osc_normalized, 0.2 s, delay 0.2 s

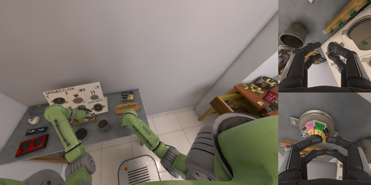R 443 22 44, 38 16 -91, -38 92 0, 7, tips 19 -12 131, 18 11 131, -18 6 130, -18 -6 130. L 511 275 121, 32 -32 -89, 76 65 4, 19, tips 18 18 146, 18 -17 146, -18 -18 146, -18 18 146. Base. Camera 107 -16 783, 62 -15 -77, -23 -97 0

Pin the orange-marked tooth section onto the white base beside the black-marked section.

[-0.001, 0.001, -0.020, 0.000, 0.000, 0.000, 1.00, 0.000, 0.000, 0.000, 0.000, -0.014, -0.010, 0.000, -0.011, -0.007, 0.000, 0.011, -0.007, 0.000, 0.000, 0.000, 0.000, 0.000, 0.000, 0.69, 0.000, 0.000, 0.000, 0.000, 0.000, 0.000, 0.000, 0.000, 0.000, 0.000, 0.000, 0.000, 0.000, 0.000, 0.000]
